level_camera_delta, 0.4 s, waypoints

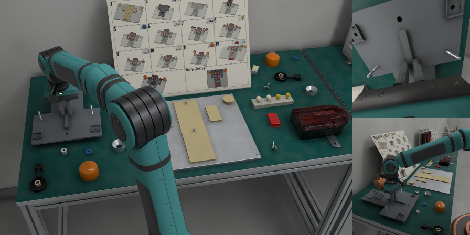R -393 994 1090, 0 100 0, -98 0 -19, 14. Base. Camera 1035, 1 68 73, 100 -1 0

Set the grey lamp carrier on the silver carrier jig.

R564448433501553500487 B500500500
